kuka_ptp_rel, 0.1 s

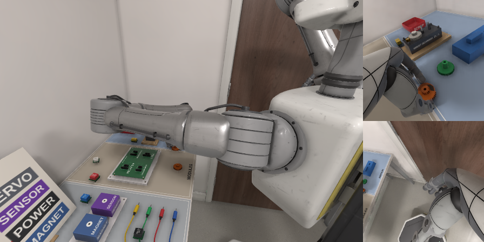R joints 145 18 95 133 -127 -96 -58, 236 -334 388, -3 74 -67, 70 -46 -55, 104, tips 9 -10 133, 25 112 135, 7 113 135, -11 113 131. L joints 73 52 -82 120 -143 86 -47, 569 138 17, 21 -25 -95, -80 -60 -2, 27, tips 14 -20 134, 16 -77 136, 7 -48 68, -11 -47 60. Torso joints 654. Base. Camera -97 487 534, 78 -45 -44, -49 -87 3

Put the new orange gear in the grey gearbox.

L: GRIP(31.4)
L: SET_thumb({thumb_x 0.3, thumb_y -1.1, thumb_z 0.0})
L: SET_middle({middle_x 0.0, middle_y 0.7, middle_z 2.8})
L: SET_ring({ring_x 0.0, ring_y 1.2, ring_z 2.4})
